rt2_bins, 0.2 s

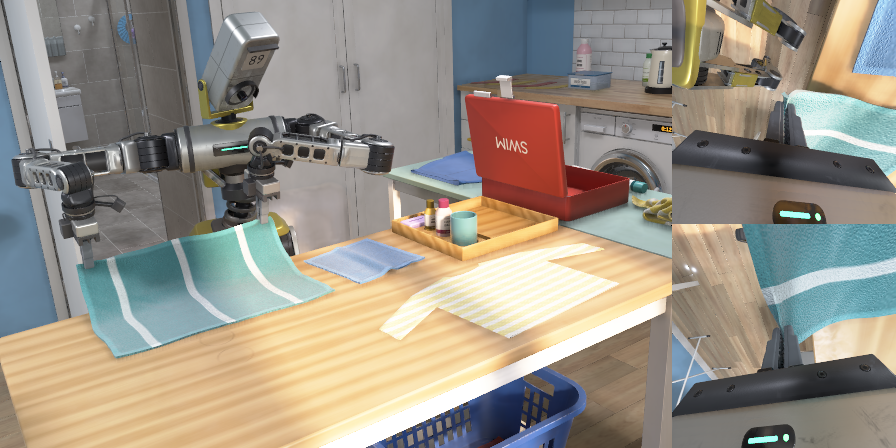R 368 -392 109, -17 -5 -98, 94 28 -18, 4. L 252 33 113, -19 -5 -98, 94 27 -19, 4. Base. Camera 1960 -198 650, -92 23 -32, 26 96 -7

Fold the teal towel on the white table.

0 126 133 141 127 127 128 255 123 131 141 127 127 128 255 128 128 128
